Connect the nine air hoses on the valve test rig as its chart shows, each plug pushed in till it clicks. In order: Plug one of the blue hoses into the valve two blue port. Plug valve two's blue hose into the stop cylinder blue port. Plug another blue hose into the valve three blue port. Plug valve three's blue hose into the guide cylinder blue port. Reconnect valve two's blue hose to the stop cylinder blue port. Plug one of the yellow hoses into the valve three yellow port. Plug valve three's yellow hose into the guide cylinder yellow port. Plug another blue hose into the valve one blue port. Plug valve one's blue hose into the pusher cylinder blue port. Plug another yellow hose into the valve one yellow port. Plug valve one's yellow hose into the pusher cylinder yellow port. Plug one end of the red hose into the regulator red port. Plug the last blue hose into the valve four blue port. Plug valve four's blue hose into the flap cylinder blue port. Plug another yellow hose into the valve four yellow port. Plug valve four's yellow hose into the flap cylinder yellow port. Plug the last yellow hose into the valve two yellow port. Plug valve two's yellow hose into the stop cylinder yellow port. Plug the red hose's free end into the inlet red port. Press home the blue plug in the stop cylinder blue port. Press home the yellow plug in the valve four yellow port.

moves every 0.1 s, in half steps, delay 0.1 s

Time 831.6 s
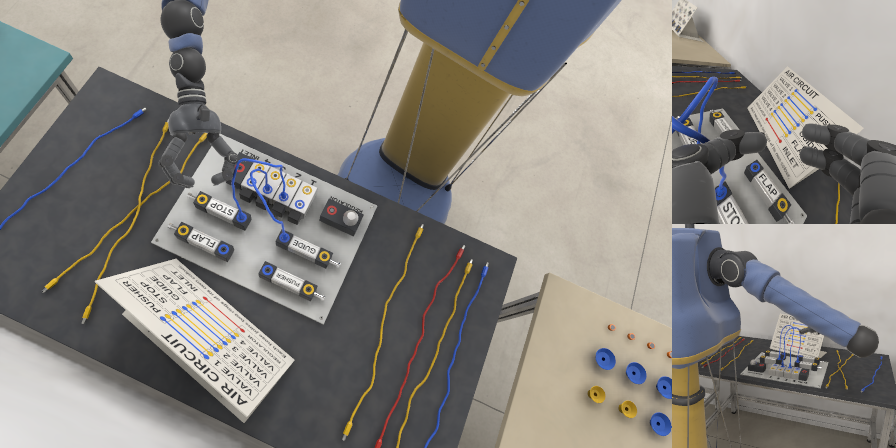C571 R445738353506535406408465481039t500468659i515530661m485530660e447696542

R513450475499538517500
R513454475501538518500
R512454472504538517500
R511458470506536516500
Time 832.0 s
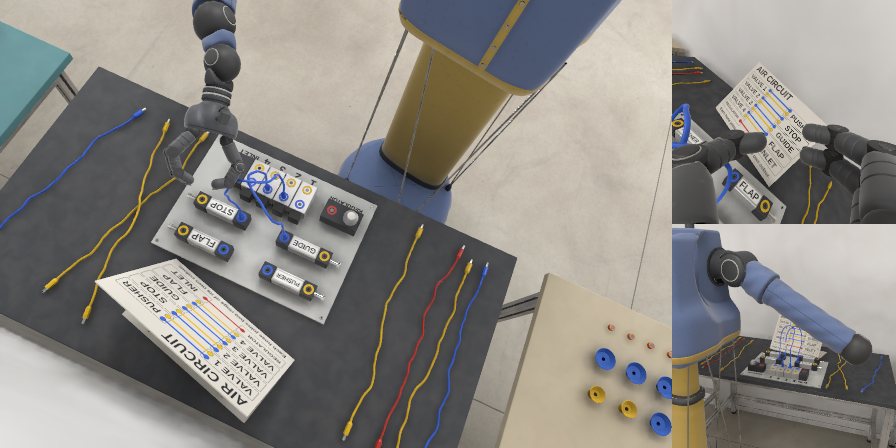C571 R447728348477534409411454505039t500468659i515530661m485530660e452709535

R510458467508536516500
R507456464513536516500e529592400
R505458463518534514500e521578379
R501458457523532512500e522576361
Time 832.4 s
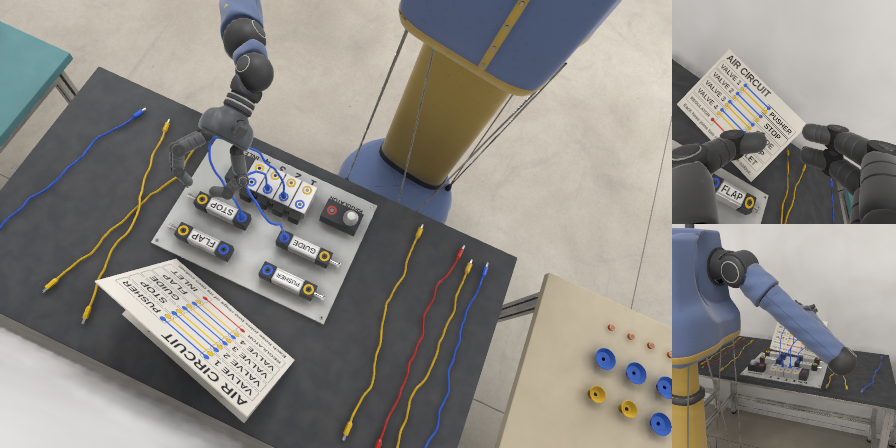C571 R447719342452536420420444522039t500468659i515530661m485530660e457727515

R496470457525522508500e541584366
R494476458522514505500e558582379
R488486467516506503500e573580405
R487496473512500503500e581574426
